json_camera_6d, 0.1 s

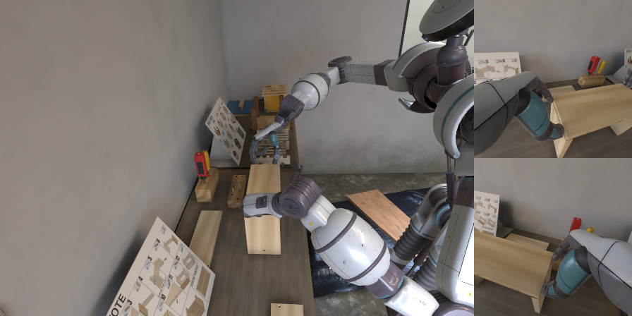R 117 13 1292, 4 100 9, -99 2 15, 39, tips 23 18 153, 24 99 155, 8 54 93. L 79 177 1007, 14 43 89, 99 -1 -16, 39, tips 24 -17 153, 23 -99 154, 8 -54 93. Base. Camera 1704, -9 -87 -49
{"right": {"position": [0.117, 0.013, 1.292], "rotation": [-0.151, 0.091, -0.984, -0.988, 0.022, 0.154], "gripper": 0.039, "thumb": [0.023, 0.018, 0.153], "index": [0.024, 0.099, 0.155], "middle": [0.008, 0.054, 0.093]}, "left": {"position": [0.079, 0.177, 1.007], "rotation": [0.063, -0.901, 0.428, 0.988, -0.005, -0.156], "gripper": 0.039, "thumb": [0.024, -0.017, 0.153], "index": [0.023, -0.099, 0.154], "middle": [0.008, -0.054, 0.093]}, "base": [0.000, 0.000, 0.000]}

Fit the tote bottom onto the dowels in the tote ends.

{"right": {"position": [0.119, 0.010, 1.290], "rotation": [-0.153, 0.073, -0.986, -0.988, 0.021, 0.155], "gripper": 0.033, "thumb": [0.041, 0.021, 0.152], "index": [0.027, 0.094, 0.155], "middle": [0.008, 0.055, 0.094]}, "left": {"position": [0.081, 0.178, 1.005], "rotation": [0.060, -0.906, 0.419, 0.988, -0.006, -0.155], "gripper": 0.045, "thumb": [0.040, -0.013, 0.154], "index": [0.025, -0.103, 0.155], "middle": [0.008, -0.055, 0.093]}, "base": [0.000, 0.000, 0.000]}
